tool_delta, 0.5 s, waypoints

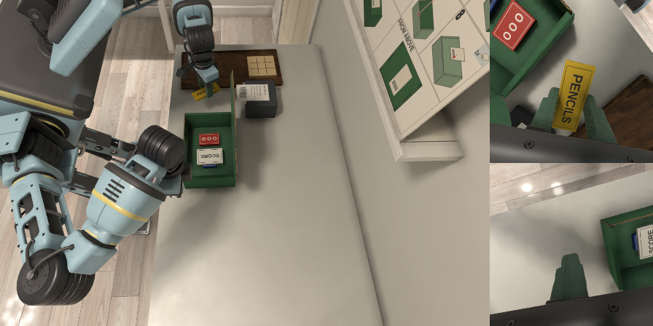R -151 730 323, 0 100 0, -2 0 100, 0. L -108 785 717, 0 100 0, -56 0 83, 34. Base. Camera 898, 3 87 48, 100 -3 0

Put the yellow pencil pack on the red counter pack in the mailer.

R500500500500500500501 L558394513500500555490
